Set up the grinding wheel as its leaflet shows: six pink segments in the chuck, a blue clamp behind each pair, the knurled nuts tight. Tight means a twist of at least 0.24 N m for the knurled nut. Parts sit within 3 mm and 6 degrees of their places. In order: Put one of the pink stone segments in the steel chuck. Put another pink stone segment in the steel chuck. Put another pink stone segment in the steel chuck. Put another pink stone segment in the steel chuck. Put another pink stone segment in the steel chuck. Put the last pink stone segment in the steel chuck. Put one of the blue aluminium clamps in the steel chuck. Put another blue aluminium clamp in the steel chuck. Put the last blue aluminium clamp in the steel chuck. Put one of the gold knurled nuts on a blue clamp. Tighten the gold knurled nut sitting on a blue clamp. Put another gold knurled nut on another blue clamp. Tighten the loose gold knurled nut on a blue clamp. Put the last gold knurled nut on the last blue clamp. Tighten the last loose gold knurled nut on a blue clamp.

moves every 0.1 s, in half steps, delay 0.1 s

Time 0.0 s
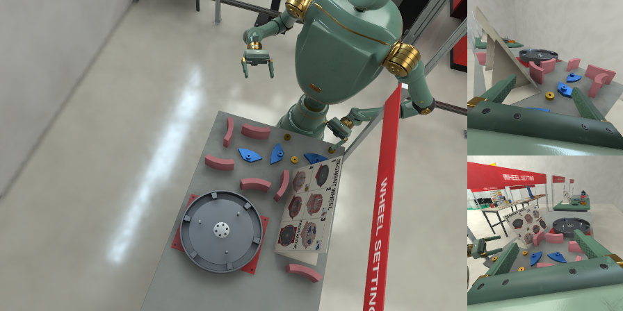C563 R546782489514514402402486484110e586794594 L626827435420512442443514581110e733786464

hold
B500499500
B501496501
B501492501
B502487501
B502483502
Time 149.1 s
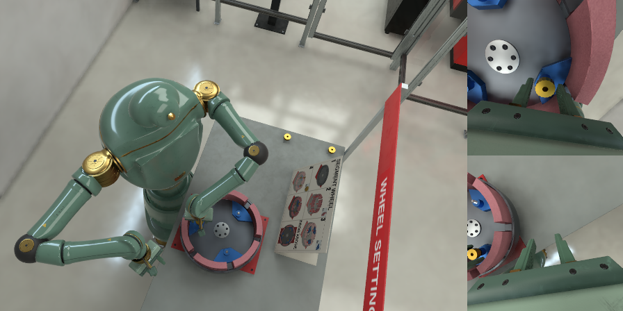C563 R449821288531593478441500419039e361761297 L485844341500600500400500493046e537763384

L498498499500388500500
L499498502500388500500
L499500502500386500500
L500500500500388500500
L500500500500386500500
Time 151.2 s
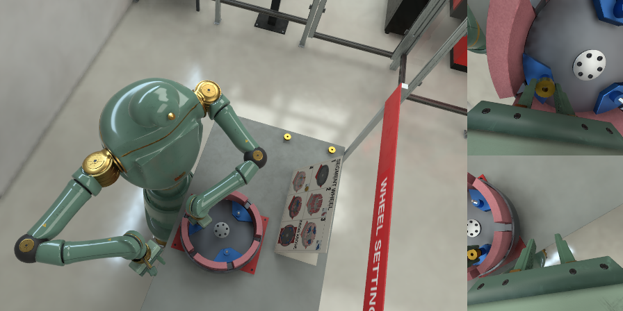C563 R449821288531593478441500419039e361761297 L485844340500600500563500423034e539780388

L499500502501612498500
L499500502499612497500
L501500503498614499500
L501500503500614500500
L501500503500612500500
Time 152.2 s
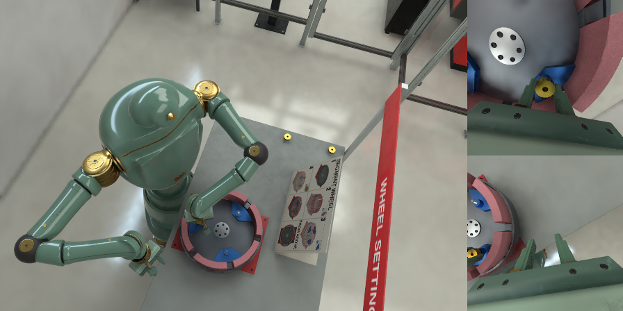C563 R449821288531593478441500419039e361761297 L485844341500600500401500490034e537763384

L500500500500614500500
L500500500500614500500
L500502500500614500500
L500502500500610500500
L500502500500612500500
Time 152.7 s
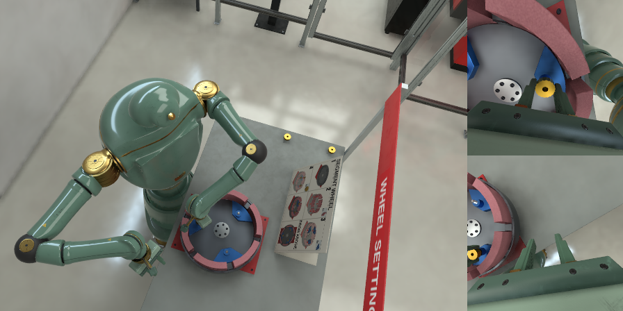C563 R449821288531593478441500419039e361761297 L485844340500600500445500584034e534757383

L500502500500614500500
L500502500500614500500
L500502500500612500500
L500502500500614500500
L500502500500616500500
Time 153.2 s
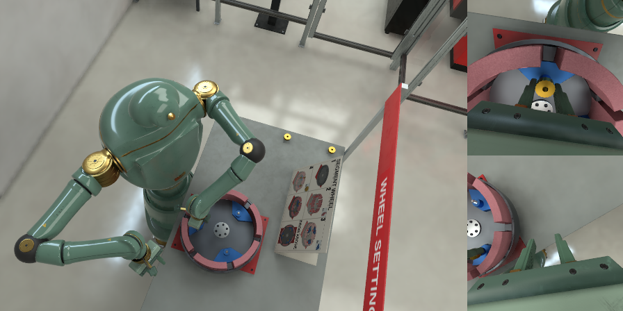C563 R449821288531593478441500419039e361761297 L485844340500600500547500588034e532753381

L498502499500610500500
L500500500500570500500
hold
L500500500500508500500
hold
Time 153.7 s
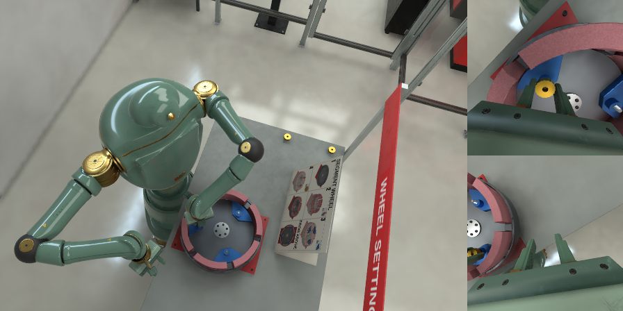C563 R449821288531593478441500419039e361761297 L485844340500600500593500536035e531751381

hold
L499500502500524500500
L500500500500540500500
L500500500500530500500
L499500502
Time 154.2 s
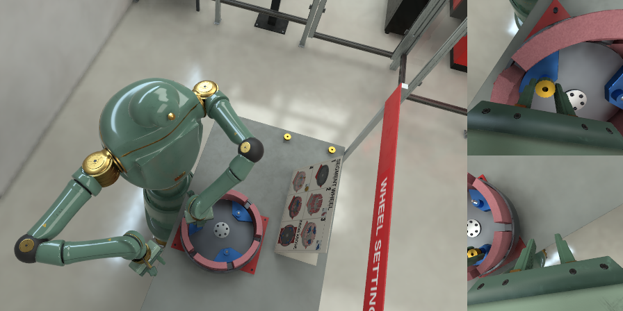C563 R449821288531593478441500419039e361761297 L485844340500600500598500519036e530751381

hold
hold
L499500502500502500511
hold
hold
hold
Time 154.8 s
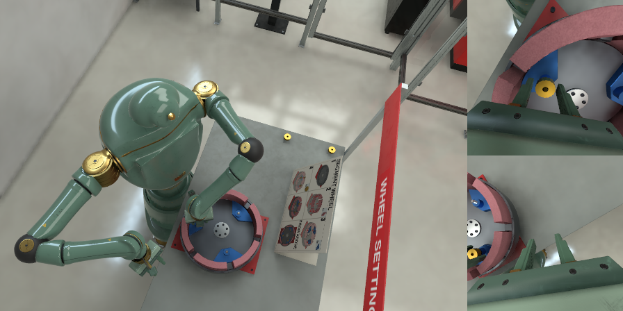C563 R449821288531593478441500419039e361761297 L485844340500600500599500517046e530751381

hold
hold
L502472501
L504442505500496500500
L518422514499484497500
L536418526500472496514
